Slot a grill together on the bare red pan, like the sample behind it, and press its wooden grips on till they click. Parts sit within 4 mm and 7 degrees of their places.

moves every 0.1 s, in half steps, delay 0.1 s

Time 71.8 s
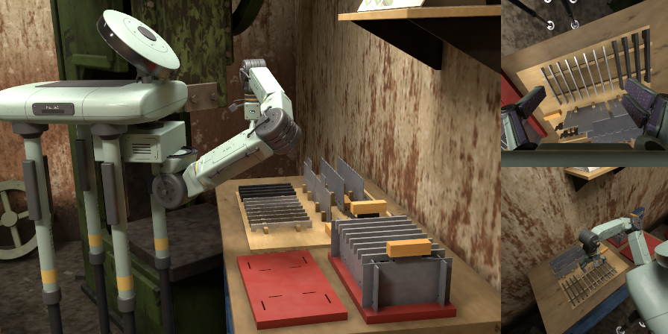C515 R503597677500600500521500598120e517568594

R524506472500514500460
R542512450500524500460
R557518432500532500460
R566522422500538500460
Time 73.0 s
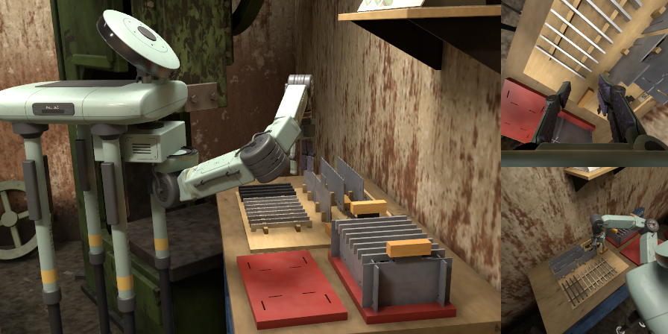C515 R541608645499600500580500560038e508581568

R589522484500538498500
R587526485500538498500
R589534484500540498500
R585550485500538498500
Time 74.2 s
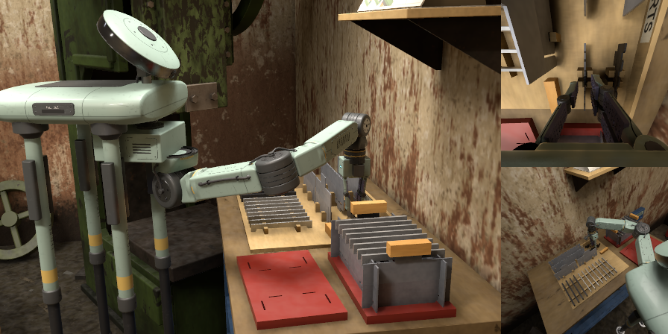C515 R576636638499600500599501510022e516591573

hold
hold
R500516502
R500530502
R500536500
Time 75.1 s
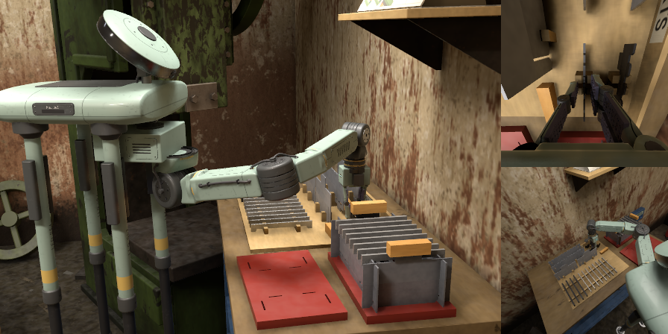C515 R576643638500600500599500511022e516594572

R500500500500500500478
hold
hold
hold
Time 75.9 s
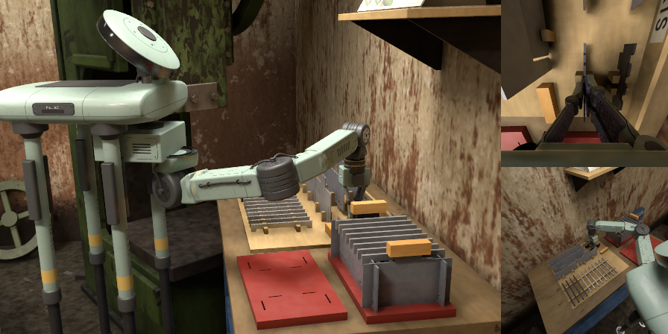C515 R576643638500600500599500511003e516594572

hold
hold
R500482500
R500460500
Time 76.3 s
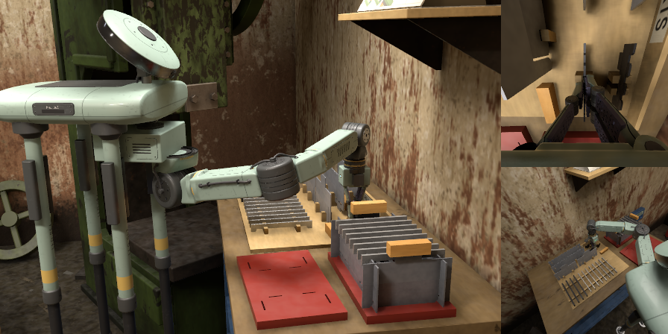C515 R576642638500600500599500511003e516594572

R498428498
R492408492500504500500
R473412471500514500500
R453432445500526500500
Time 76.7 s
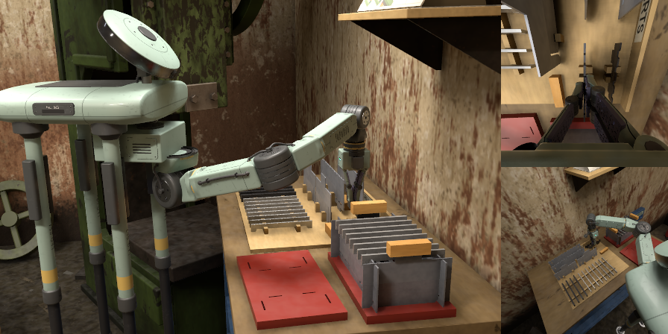C515 R573625636500600500600500506003e513585572

R439464428500534500500
R431488421500538500500
R428506418500538502500
R431512419500538502500
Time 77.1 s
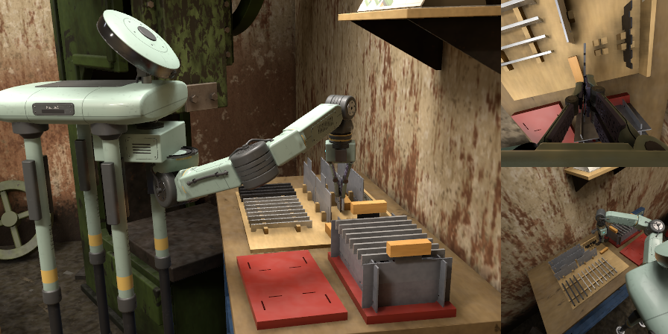C515 R561620622501600500599499484003e502582561

R430516417500538502500
R432518417500538502500
R436518414500540502500
R441518413500540502500
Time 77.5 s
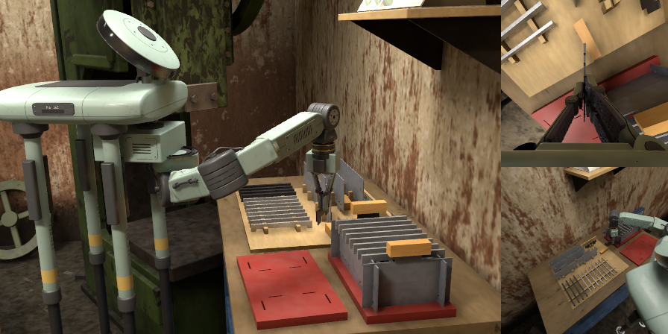C515 R545624602501600500589499454003e478584545

R447518409500538502500
R451518410498538502500
R456518405498538502500
R460516402500538500500
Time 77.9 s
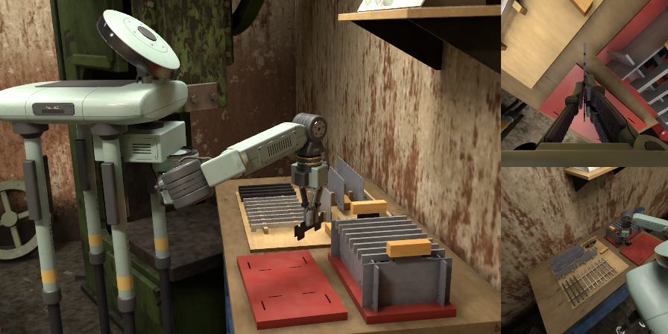C515 R536627585500600500575500433003e463587540

R468516401500538500500e415484496
R471516398498538500500e421474503
R472514395498538500500e435490502
R474516395500540500500
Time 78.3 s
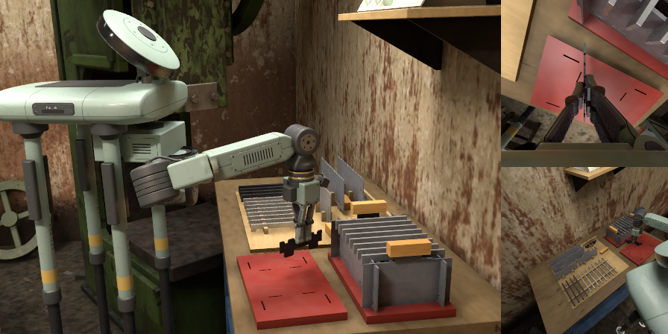C515 R528631561500600500550500413003e442586538

R475520399500538500500
R476520401498536500500
R478520411498532500500
R483522424498528500500
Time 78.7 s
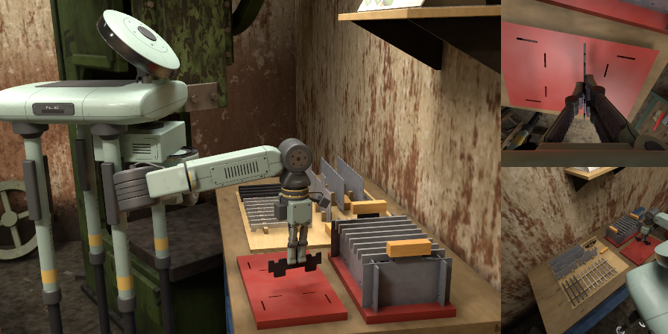C515 R524635542500600500528501404003e435588537

R489522451498518500500
R494520473498510500500
R497512488
R499504496500502500500
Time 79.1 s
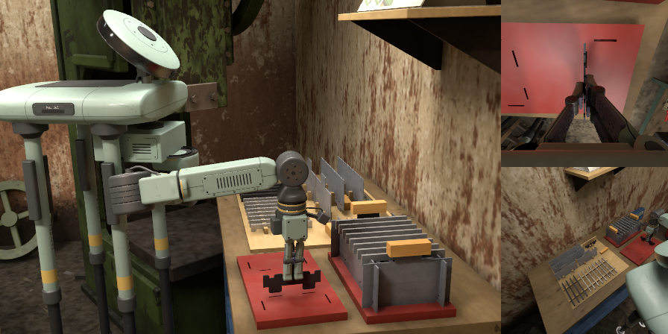C515 R521639533500600500516500401003e432590537

hold
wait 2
R502502500
R502506500
R500508500
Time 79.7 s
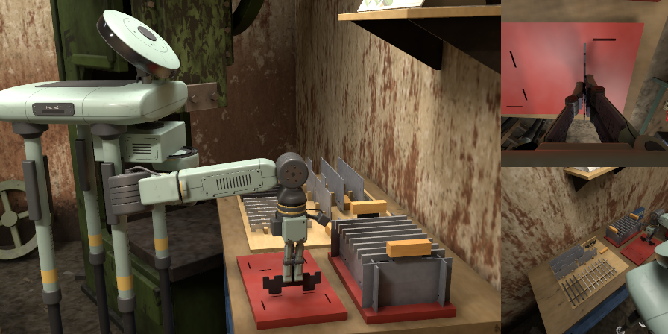C515 R521640532500600500516500401003e432591537

R500510500
R500510500
R500510500
R500508500
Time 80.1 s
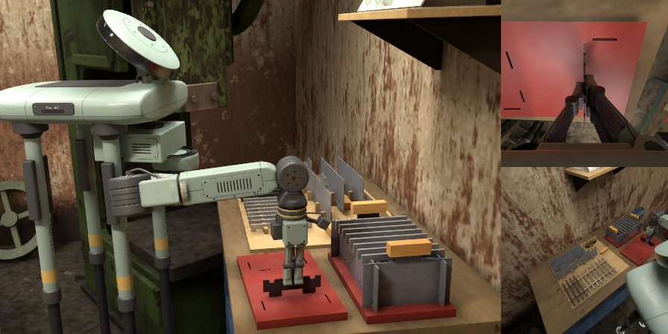C515 R522642532500600500516500401003e432592537

R500508502
R500508502
R500510500
R500510500
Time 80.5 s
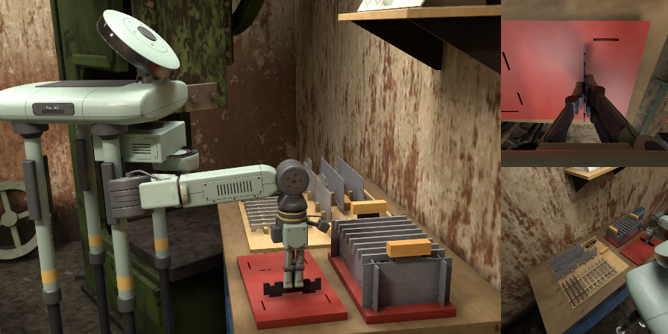C515 R522644532500600500516500401003e432593537

R498508500
hold
hold
R500502500
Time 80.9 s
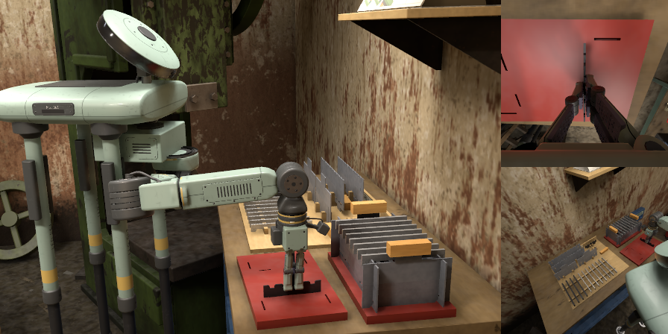C515 R522645532500600500516500401003e432593537

hold
R500500500
hold
hold
hold
R500500500500500500510
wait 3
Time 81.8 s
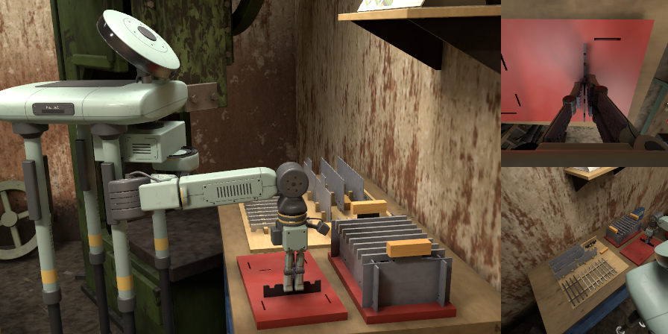C515 R522645532500600500516500401013e432593537

R500494500
R500478500
R501458504500498500500
R502438518500494500500
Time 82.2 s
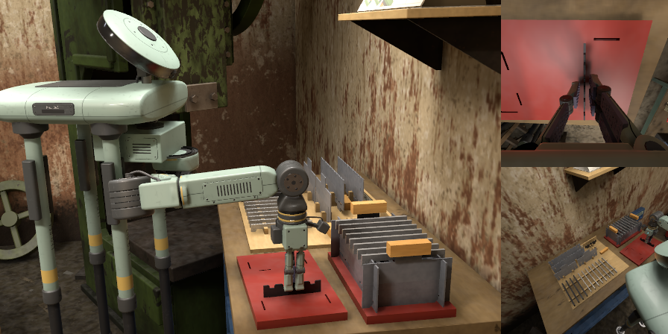C515 R522643532500600500516500401016e432592537

R507436539500488500506
R512460573500476500500
R519484602500468500500
R521498610500466502500
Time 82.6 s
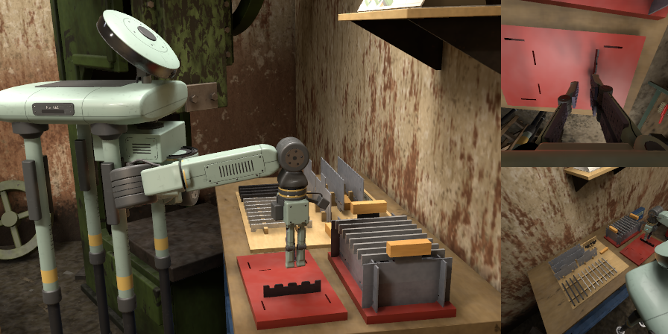C515 R523632541500600500525500403022e434586538

R521500612502464502500
R520504608502464500500
R521504610502464500500
R523504610502466500500
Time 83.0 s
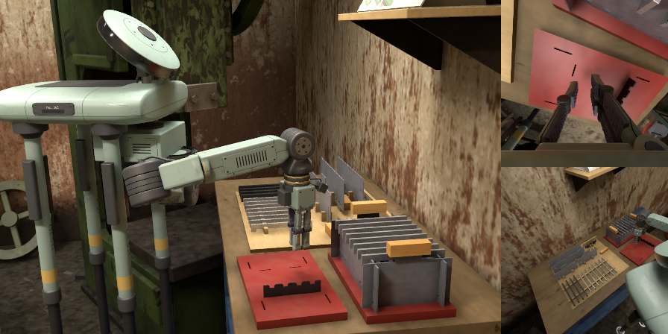C515 R527632565500600500550500413022e442585538

R526504609500464500500
R534504605500464500500
R546504604502462500500
R555504598502462500500
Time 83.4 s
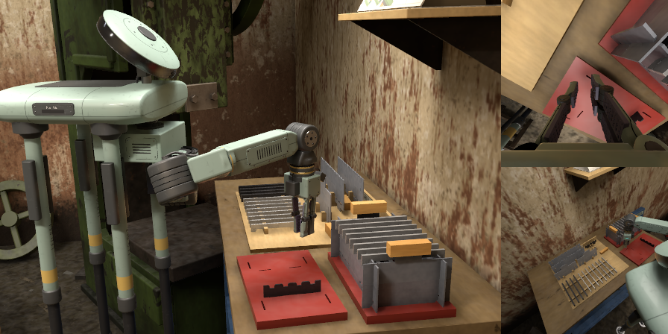C515 R533632588500600499570499429022e458583540

R563504590502462500500
R573504586502462500500
R581504578502462500500
R588504571500464498500
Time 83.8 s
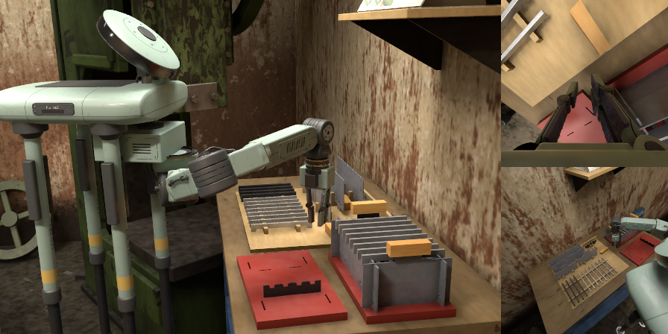C515 R546633608499600500587500451022e481583547

R593504565500464498500
R594502565502464498500
R594502561502466498500
R594504561502466498500
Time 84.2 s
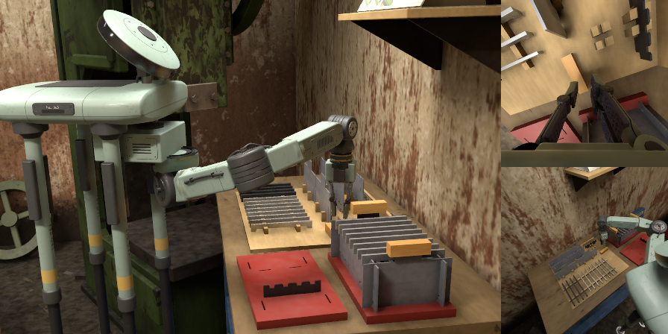C515 R565634622499600500597501477022e501584560

R593504557500466498500
R586504553500468498500
R571504543500474498500
R552504531502482498500
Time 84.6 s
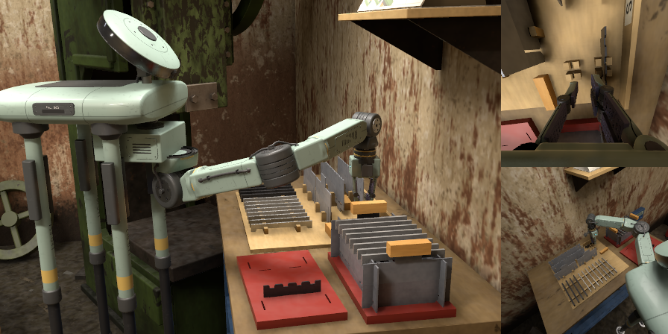C515 R584635635499600500600501501022e517587577

R532504515502490498500
R513502503500496498500
R504500499
R502500498500500498500
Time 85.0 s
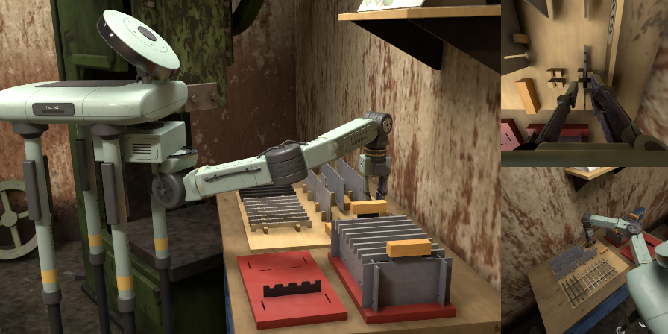C515 R592635640499600500599501511022e522589585

hold
R500506500
R500520500
R502532500
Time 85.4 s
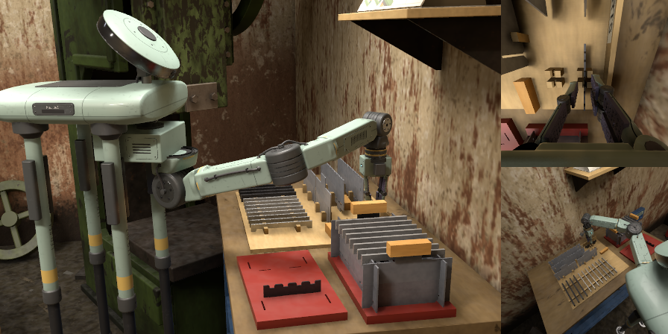C515 R592636640500600500599500511022e522589584

R502534500
R500526500
R498514498
hold
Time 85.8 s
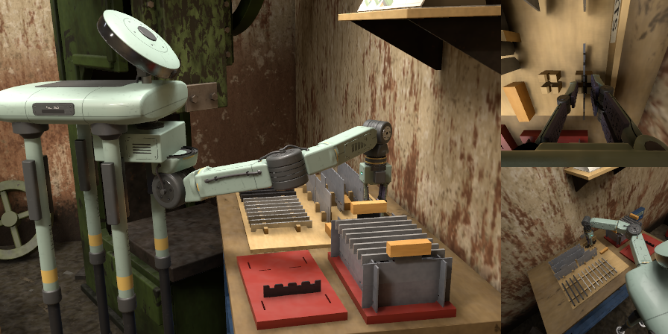C515 R592642640500600500599500511022e522592583

R500500500
R500500502500500500478
R500500500
hold
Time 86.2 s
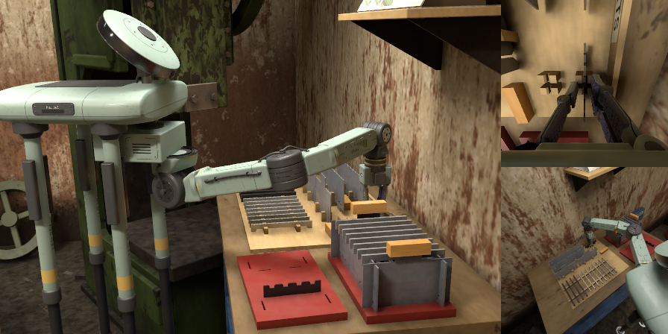C515 R592643640500600500599500511018e522592583

hold
hold
hold
hold
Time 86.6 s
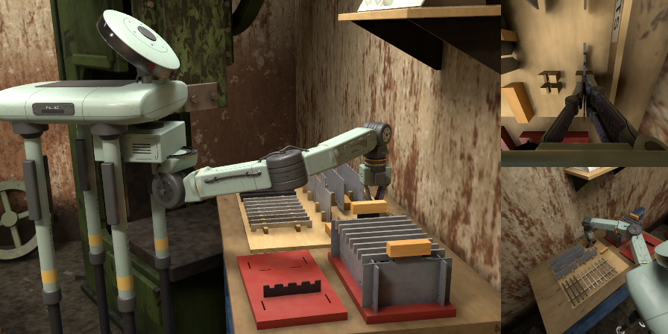C515 R592643640500600500599500511003e522592583

hold
hold
hold
R500482500
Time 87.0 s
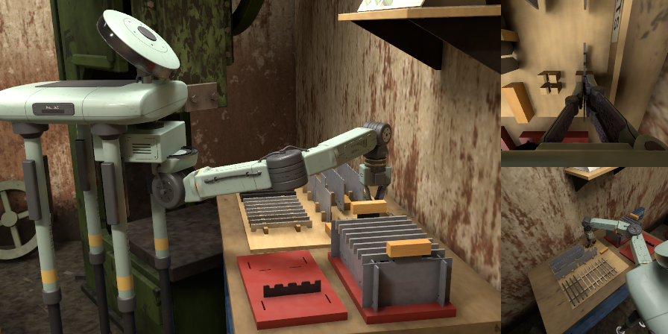C515 R592643640500600500599500511003e522592583

R500460500
R498432500
R492416494500504500500
R470434476500516500500
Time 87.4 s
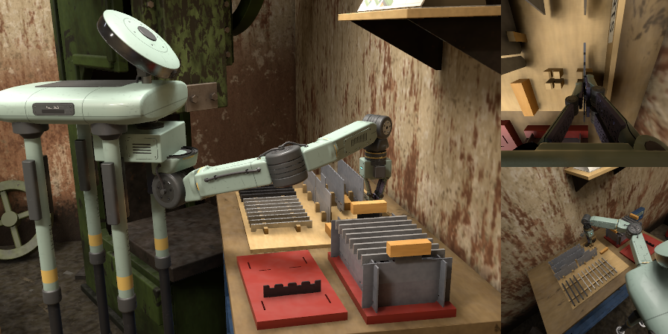C515 R592635640500600500599500511003e522588584

R443470455500530500500
R430494444500536500500
R428502442500538502500
R429506446500538502500
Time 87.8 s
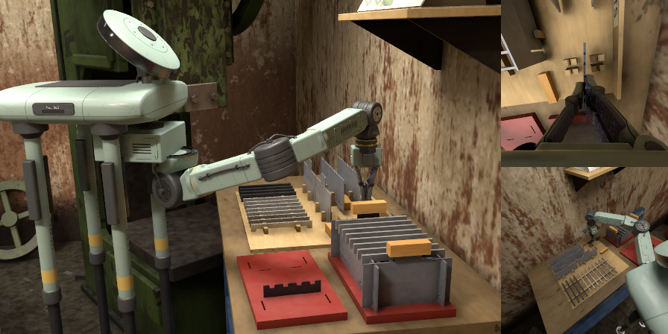C515 R580626630501600500599499489003e511582570

R426508445500538502500
R428508442500538502500
R428508442500538502500
R430510442500538502500
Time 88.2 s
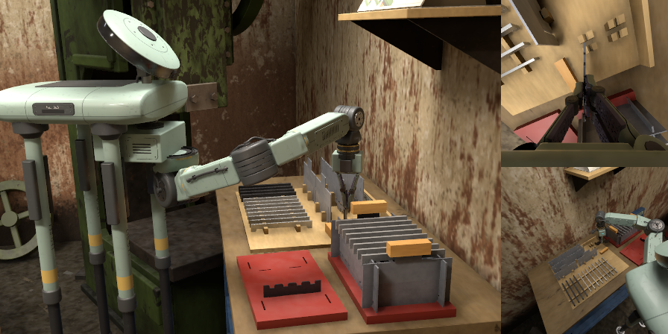C515 R565628618501600500593499462003e496581557

R431510440500538502500
R435508439500538502500
R435508439500538502500
R437510438500538502500
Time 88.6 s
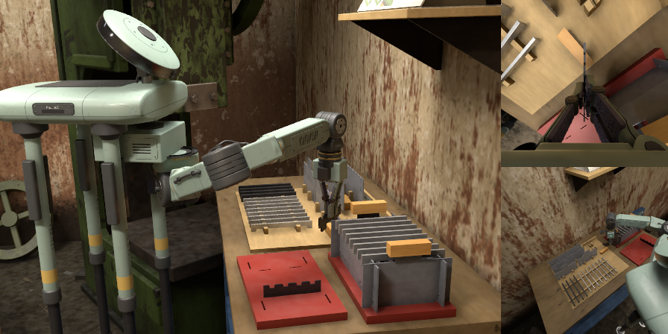C515 R550630606501600500579500438003e479580547

R438508436500536502500
R438508432500536500500
R440508432500538500500
R442510433500538502500
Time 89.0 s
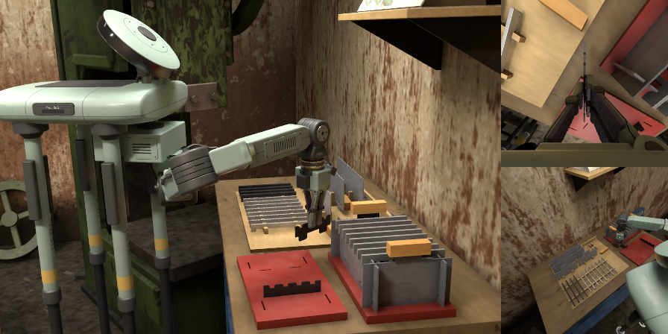C515 R539631593501600500562500421003e464580542

R442510431500538502500
R442512433500536502500
R442514433498536502500
R450518440498532500500
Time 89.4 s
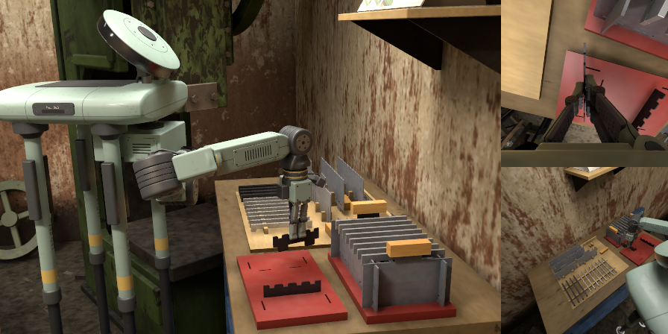C515 R526634579501600501537501407003e445582539

R455520446498528500500
R469522464500520500500
R483520481500510500500
R494512491500504502500
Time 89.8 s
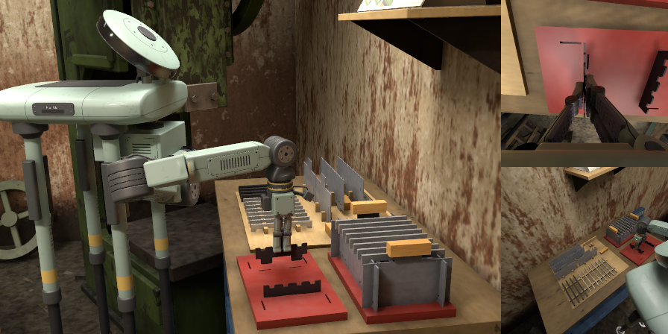C515 R516639568501600500517500401003e430585539

hold
hold
hold
R500502500
R502504500
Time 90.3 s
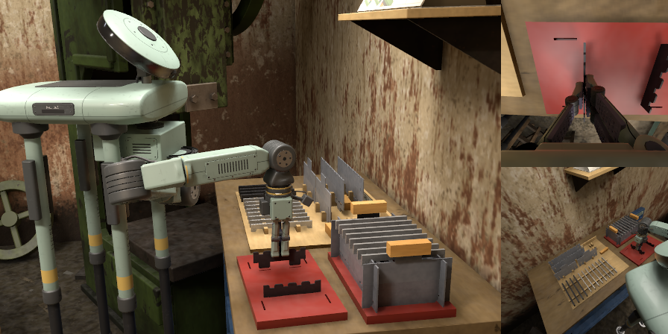C515 R516640567500600500516500401003e430585539

R502506500
R500508500
R500508500
R500508500
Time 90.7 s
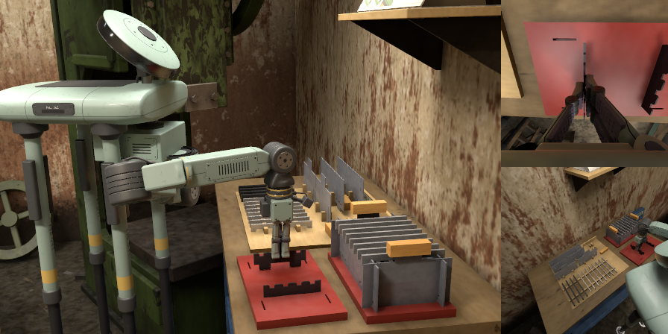C515 R516641567500600500516500401003e430585539

R500510500
R500510500
R500508500
R500508500
